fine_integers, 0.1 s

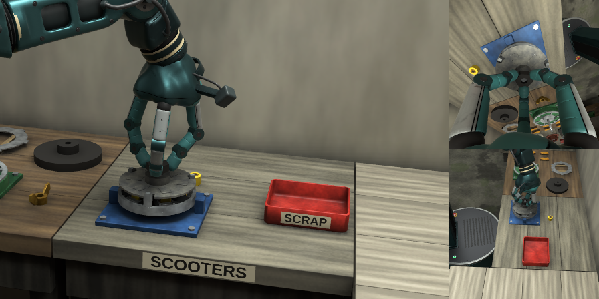R 347 -407 79, -5 11 -99, -42 90 12, 24, tips 0 -21 152, 18 10 152, -17 10 152. Base. Camera -639 -407 489, 93 -9 -37, -8 -100 5
34674,-40726,7913,6685,-30340,-1878,2411,0,-2077,15163,1764,1018,15186,-1726,997,15177,0,0,0

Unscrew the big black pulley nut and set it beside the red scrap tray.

34680,-40735,7978,6291,-30440,-1888,1091,0,-2177,15163,1864,1018,15186,-1726,997,15077,-14,0,-4
